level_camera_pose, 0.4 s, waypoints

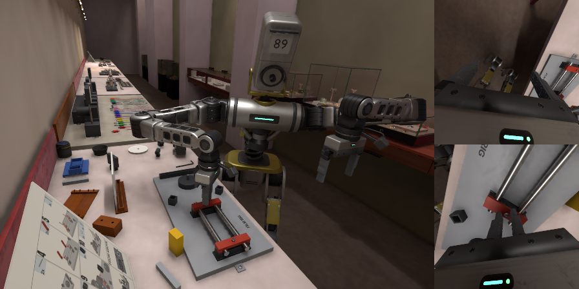R -3 465 646, 0 100 0, -31 0 -95, 18. L 376 323 606, 0 100 0, -91 0 -41, 110. Base. Camera 1354, 3 38 92, 100 -7 0
R499616411500600500469500405018 L594581402500600500409500459110 B500500500

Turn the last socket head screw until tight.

R499616411500600500561500421018
